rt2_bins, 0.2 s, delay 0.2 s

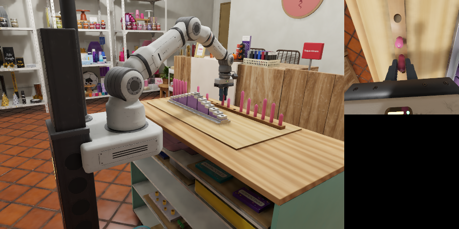R 726 183 65, 0 0 -100, -100 1 0, 18. Base. Camera -245 -820 409, 50 81 -31, 85 -52 1

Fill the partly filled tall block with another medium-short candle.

0 128 128 131 128 128 128 234 128 128 128
